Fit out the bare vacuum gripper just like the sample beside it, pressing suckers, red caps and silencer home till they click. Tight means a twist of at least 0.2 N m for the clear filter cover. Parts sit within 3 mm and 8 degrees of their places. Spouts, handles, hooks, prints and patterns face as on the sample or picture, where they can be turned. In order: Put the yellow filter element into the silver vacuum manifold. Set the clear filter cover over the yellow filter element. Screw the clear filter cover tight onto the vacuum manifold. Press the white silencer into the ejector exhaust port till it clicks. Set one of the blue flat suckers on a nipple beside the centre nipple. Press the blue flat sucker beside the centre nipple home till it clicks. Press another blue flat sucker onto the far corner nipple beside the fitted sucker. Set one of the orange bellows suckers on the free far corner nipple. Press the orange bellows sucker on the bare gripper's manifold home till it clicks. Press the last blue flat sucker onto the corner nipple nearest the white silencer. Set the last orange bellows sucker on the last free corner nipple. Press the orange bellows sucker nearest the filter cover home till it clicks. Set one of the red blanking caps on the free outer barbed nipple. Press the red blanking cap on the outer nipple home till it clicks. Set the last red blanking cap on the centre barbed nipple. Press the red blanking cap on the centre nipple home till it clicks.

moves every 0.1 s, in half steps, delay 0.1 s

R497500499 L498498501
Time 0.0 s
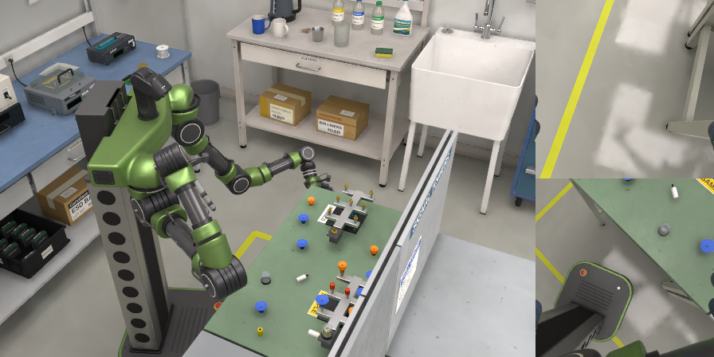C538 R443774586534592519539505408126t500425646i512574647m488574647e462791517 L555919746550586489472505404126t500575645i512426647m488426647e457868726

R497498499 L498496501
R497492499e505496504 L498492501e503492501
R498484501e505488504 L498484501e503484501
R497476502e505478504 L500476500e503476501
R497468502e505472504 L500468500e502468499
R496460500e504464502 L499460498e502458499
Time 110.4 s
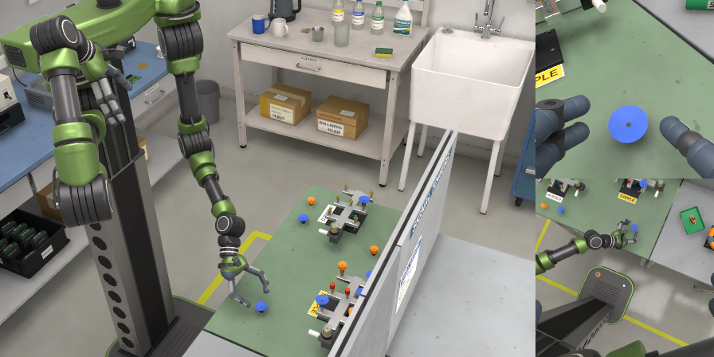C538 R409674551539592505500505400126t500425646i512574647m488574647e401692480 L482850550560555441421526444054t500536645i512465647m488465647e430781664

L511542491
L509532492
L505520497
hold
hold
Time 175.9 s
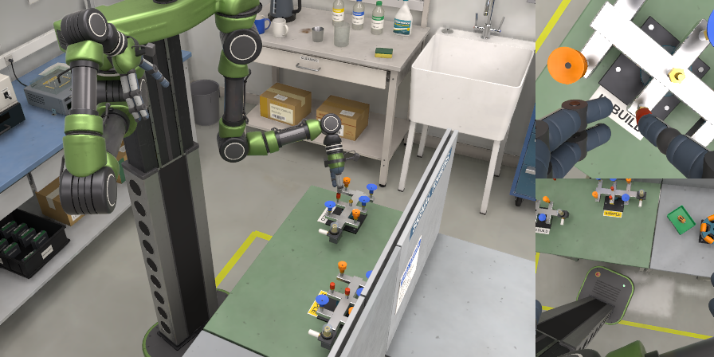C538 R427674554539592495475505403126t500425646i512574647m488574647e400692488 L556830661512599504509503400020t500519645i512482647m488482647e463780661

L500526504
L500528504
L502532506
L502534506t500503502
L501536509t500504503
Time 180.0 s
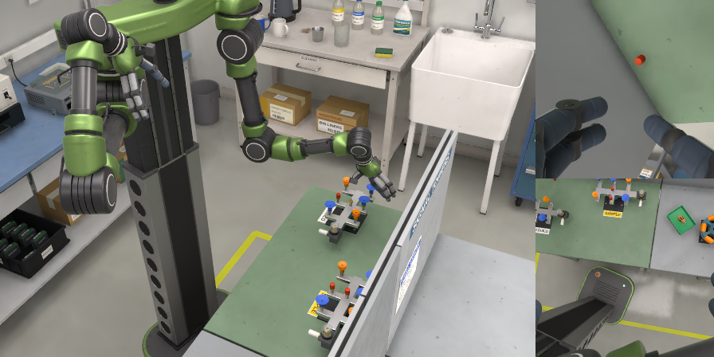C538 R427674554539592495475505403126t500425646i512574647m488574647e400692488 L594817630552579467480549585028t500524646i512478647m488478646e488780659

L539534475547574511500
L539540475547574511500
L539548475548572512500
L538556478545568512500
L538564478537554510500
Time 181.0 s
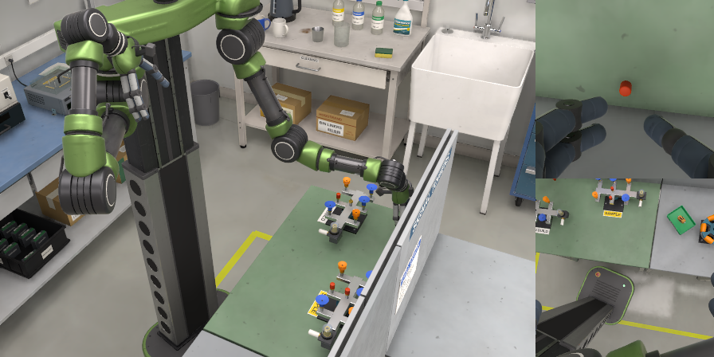C538 R427674554539592495475505403126t500425646i512574647m488574647e400691488 L610841620518597484548506588028t500524646i512478647m488478646e514771647

L515542493
hold
hold
hold
L497500502
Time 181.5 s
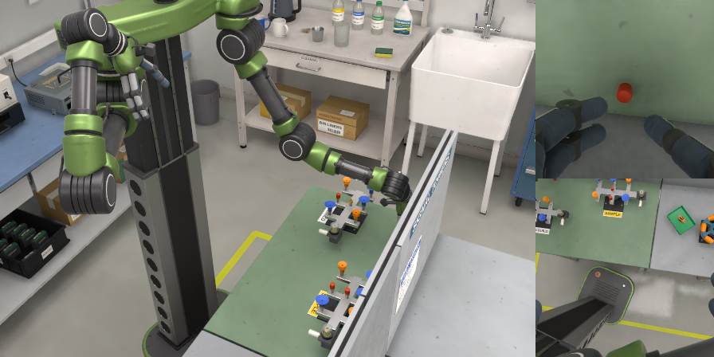C538 R427674554539592495475505403126t500425646i512574647m488574647e400691488 L613848618519597484547506588028t500524646i512478647m488478646e517769645

hold
hold
hold
L501512502
L502526499502500499500
L503540498
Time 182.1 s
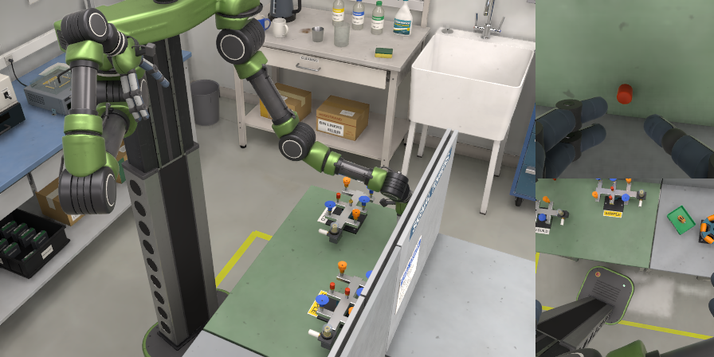C538 R427674554539592495475505403126t500425646i512574647m488574647e400691488 L613848618519597484547506588028t500524646i512478647m488478646e517769645

L503546498
L503542498
L502536499
hold
L498510501
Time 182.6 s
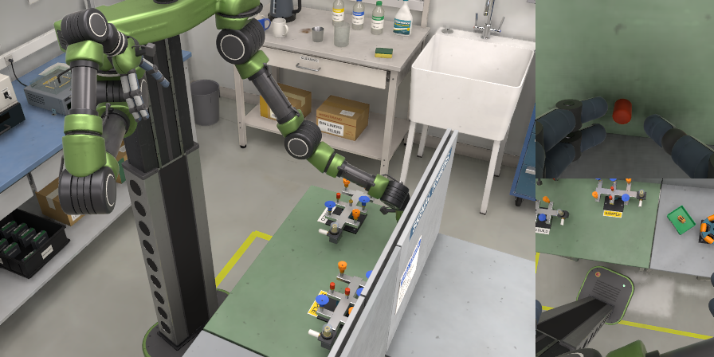C538 R427674554539592495475505403126t500425646i512574647m488574647e400691488 L614857618519597485547505588028t500524646i512478647m488478646e522766643

hold
hold
L499498503
hold
Lt500494500i500505500m500504501
hold
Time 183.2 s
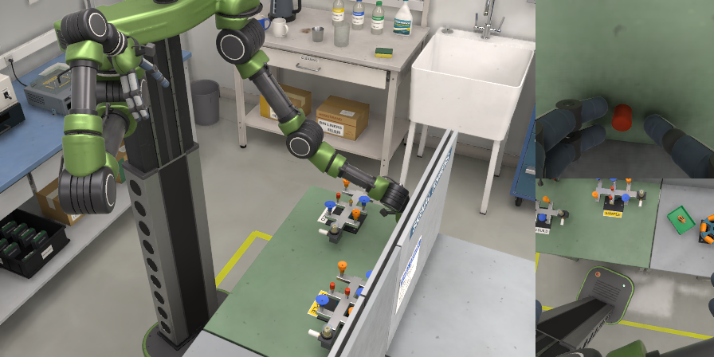C538 R427674554539592495475505403126t500425646i512574647m488574647e400691488 L614858618519597485547505588028t500524646i512478647m488478646e523765642

Lt500494500i500505500m500505500
Lt500494500i500506500m500506500
Lt500494500i500506500m500506500
Lt500494500i500506500m500506500
Lt500494500i500506500m500506500
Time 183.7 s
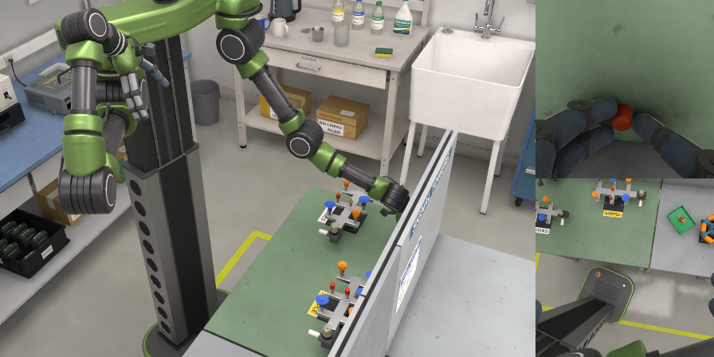C538 R427674554539592495475505403126t500425646i512574647m488574647e400691488 L614858618519597485547505588011t500514646i512486647m488486647e524765642

Lt500499499i500501499m500506499
Lt500500499i500501499m500506499
Lt500495498i500504498m500502499
Lt500491497i500506498m500503498
hold
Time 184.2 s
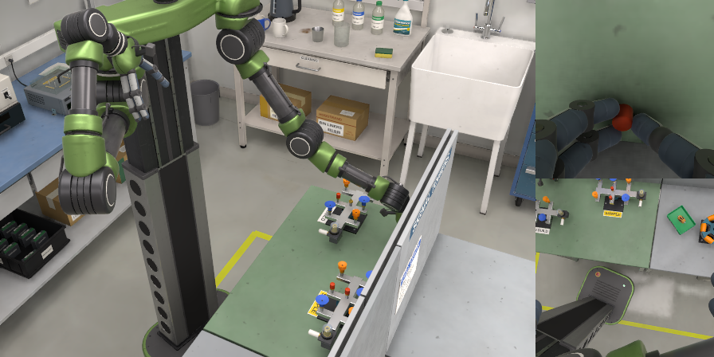C538 R427674554539592495475505403126t500425646i512574647m488574647e400691488 L614858618519597485547505588006t500512646i512487647m488490647e524765642

Li500506498
Li500507498m500504499
hold
hold
Lm500505498
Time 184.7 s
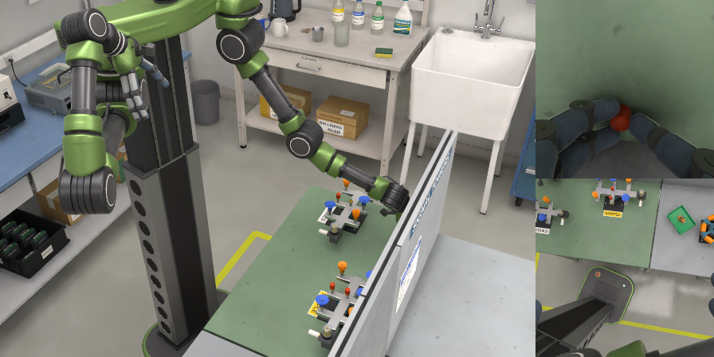C538 R427674554539592495475505403126t500425646i512574647m488574647e400691488 L614858618519597485547505588005t500511645i512487647m488490647e523765642

L498496501
L499478503
L496456505t500493497i500508497
L489426509
L477406517498500501500
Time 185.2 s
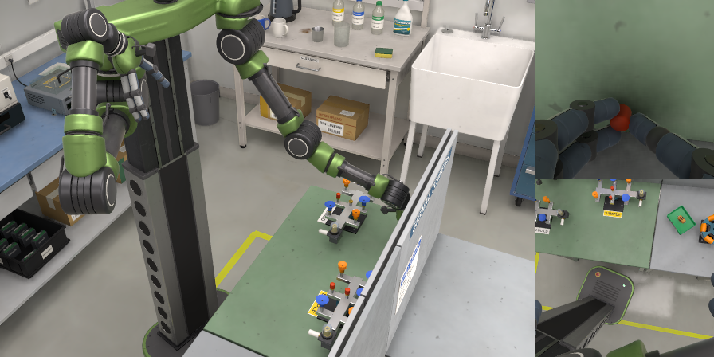C538 R427674554539592495475505403126t500425646i512574647m488574647e400691488 L613853618519597485547505588005t500511645i512487647m488490647e520768644

L462394529t500492497m500505498
L445392540498500504500i500509497
L427398553
L416408562
L406422569499500503500
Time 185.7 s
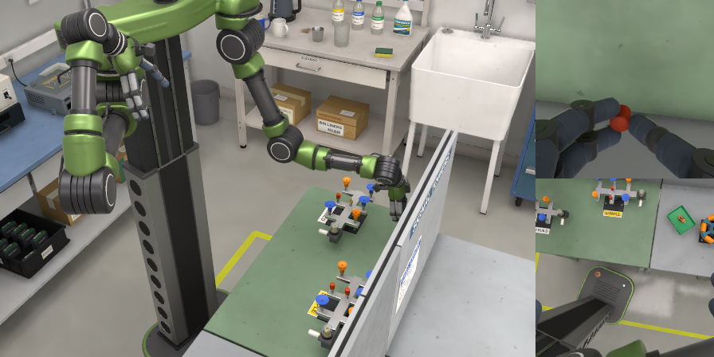C538 R427674554539592495475505403126t500425646i512574647m488574647e400691488 L604834624518597484547506588005t500511645i512488647m488490646e508774650

L399434573498500504500
L395446578
L392456580499498506500
L392468580
L395482578
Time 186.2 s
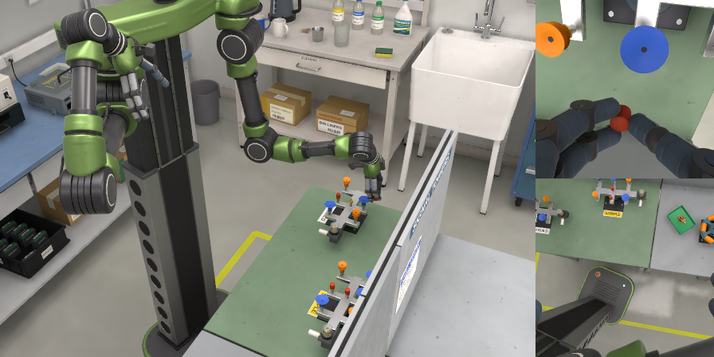C538 R427674554539592495475505403126t500425646i512574647m488574647e400692488 L584821639516597483547508588004t500511645i512488647m488491646e487780659

L408506568499500503500
L425528554
L449544539
L470550524
L487538513
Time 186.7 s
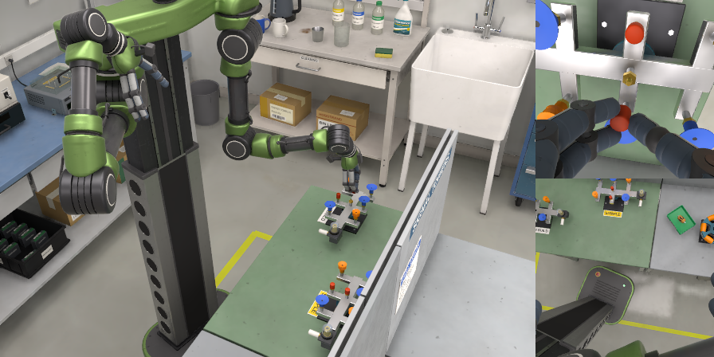C538 R427674554539592495475505403126t500425646i512574647m488574647e400692488 L568824650515597482547509588004t500511645i512488647m488491646e469781665

hold
hold
hold
hold
L498506504
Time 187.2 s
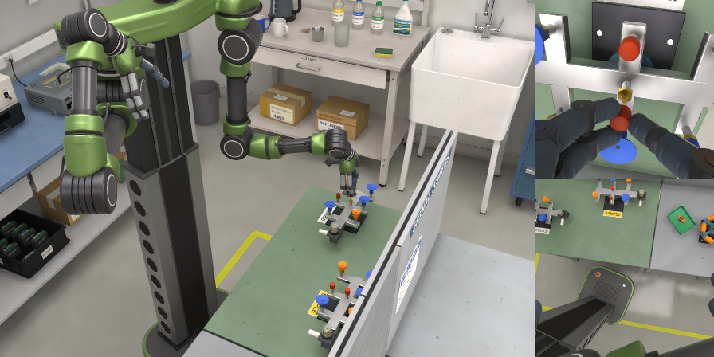C538 R427674554539592495475505403126t500425646i512574647m488574647e400692488 L567828651515597482547509588004t500511645i512488647m488491646e467781665

L498514504497500499500
L498520504496500498500
L498522504
L498522504
L499520503
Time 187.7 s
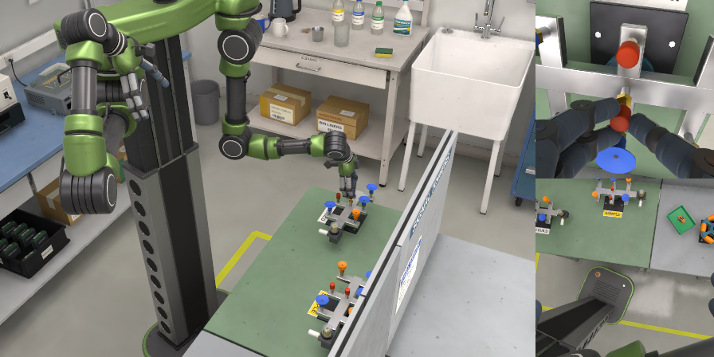C538 R427674554539592495475505403126t500425646i512574647m488574647e400692488 L566832651516597481547510588004t500511645i512488647m488491646e465781666

L499514503499500498500
hold
hold
hold
hold
hold
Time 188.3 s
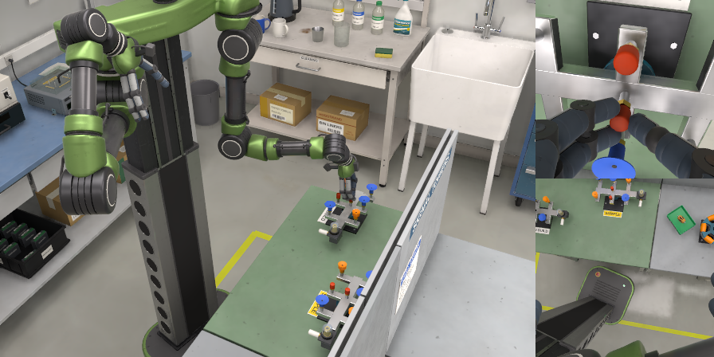C538 R427674554539592495475505403126t500425646i512574647m488574647e400692488 L566833651516597481547510588004t500511645i512488647m488491646e465781666

Lt500496499i500505498m500503499
Lt500501500i500501500m500501500
Lt500502500i500498500m500498500
Lt500503500i500497500m500497500
Lt500503500i500496500m500496500
Lt500506500i500494500m500493500
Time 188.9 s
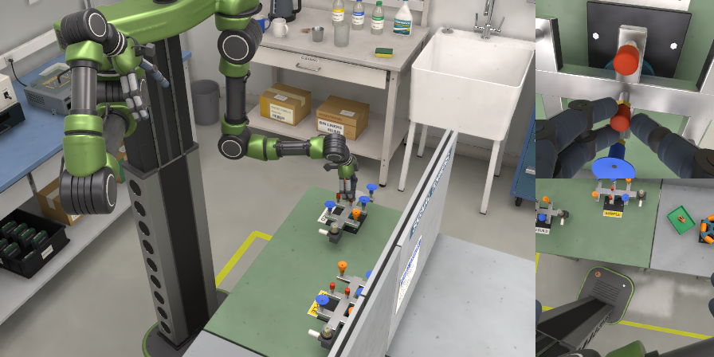C538 R427674554539592495475505403126t500425646i512574647m488574647e400692488 L566833651516597481547510588009t500513646i512485647m488488647e465781666

Lm500493500
Li500498500
Li500501499m500498500
hold
L501494502501500502500
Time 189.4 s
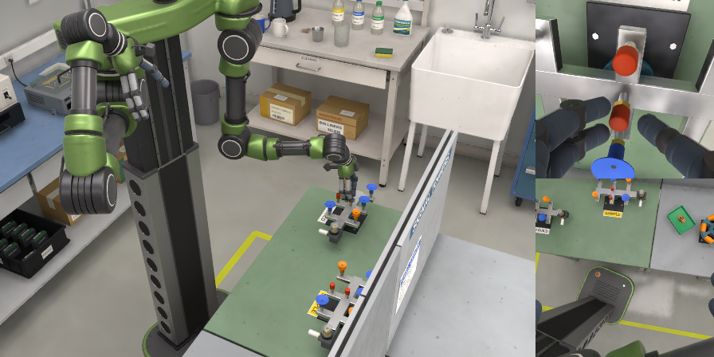C538 R427674554539592495475505403126t500425646i512574647m488574647e400692488 L566833652516597481547510588020t500519646i512481647m488481647e465781666

L500486500506500506500
L500476496510502508500
L497472492514502510500
L496476486515502509500
L492484479513500509500
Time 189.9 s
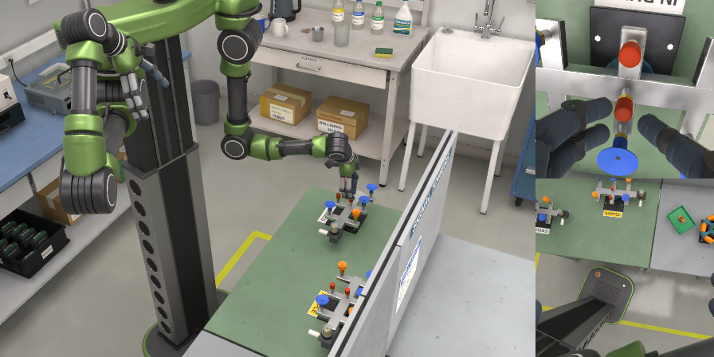C538 R427674554539592495475505403126t500425646i512574647m488574647e400692488 L566830650511599487547506588020t500519646i512482646m488481647e469781665

L490492476509500506500
L491502478
L492512484
L496518490
L498520497
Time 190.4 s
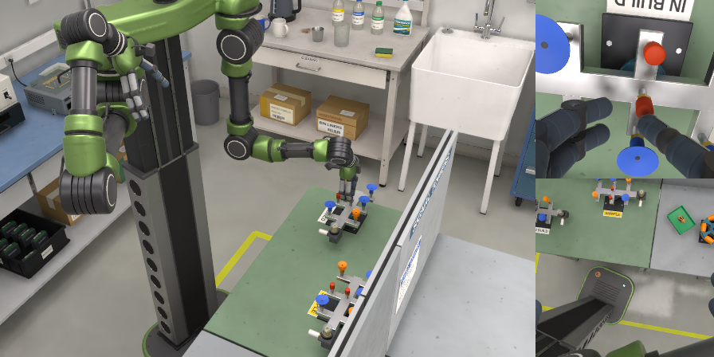C538 R427674554539592495475505403126t500425646i512574647m488574647e400692488 L565830646509599491547504588020t500518645i512482646m488481647e471781665

L498522501
L498526501
L498530501t500502501
L498534501t500503502
L497536499t500504502
